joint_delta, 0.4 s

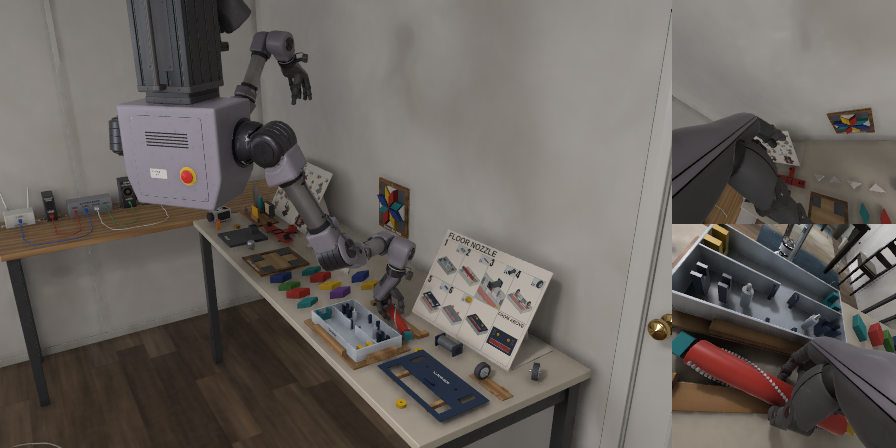R joints 9 23 70 37 -87 -125, 392 -447 25, 21 -31 -93, -38 85 -37, 18, tips 15 24 124, 23 70 126, 5 44 74, -11 40 66, -27 37 59. L joints 81 -21 66 164 111 -171, 643 -31 668, 0 0 -100, -100 0 0, 96, tips 15 12 123, 26 -105 124, 5 -106 125, -16 -106 122, -40 -102 103. Torso joints 785. Base. Camera -1257 -898 967, 87 34 -35, 36 -93 -2

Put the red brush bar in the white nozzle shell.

R500500500500500500482t502520495i498481494m500500497r500500496l500500497 B500500500
